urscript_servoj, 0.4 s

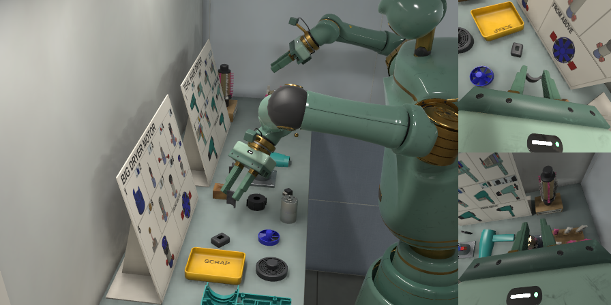R joints -37 72 62 127 -127 67 1, 483 -459 205, 77 6 -64, 8 -100 0, 24. L joints 116 11 -122 105 -151 117 107, 538 146 82, 45 55 -71, 78 -63 1, 31. Torso joints 225. Base. Camera 384 1412 851, 11 -88 -46, -99 -14 3
servoj([-0.6462, 1.2517, 1.0825, 2.2216, -2.2218, 1.1740, 0.0242]) # right
rq_move(200) # right
servoj([2.0222, 0.1986, -2.1277, 1.8281, -2.6419, 2.0462, 1.8672]) # left
rq_move(183) # left
set_torso([0.225])
set_base([0.000, 0.000, 0.0000])

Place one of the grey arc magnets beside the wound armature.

servoj([-0.6468, 1.2515, 1.0799, 2.2209, -2.2219, 1.1713, 0.0247]) # right
servoj([2.1084, 0.0623, -2.0820, 1.9564, -2.6244, 1.9819, 1.8455]) # left
rq_move(206) # left
set_base([0.000, 0.000, 0.0001])
